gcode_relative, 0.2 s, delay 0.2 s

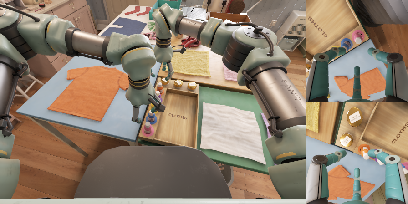R 609 -41 132, 0 -1 -100, -94 35 0, 61, tips 0 -38 147, 33 19 146, -33 19 146. L 380 40 139, 0 1 -100, -95 30 1, 62, tips 0 39 146, 34 -20 147, -34 -20 147. Base. Head 0 52. Camera 102 0 553, 62 0 -79, 0 -100 0

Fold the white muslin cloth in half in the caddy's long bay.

T1 G91 G1 X0.0 Y0.0 Z0.0 A0.0 B0.0 C0.0 S61.4
T2 G91 G1 X0.0 Y0.0 Z0.0 A0.0 B0.0 C0.0 S62.4
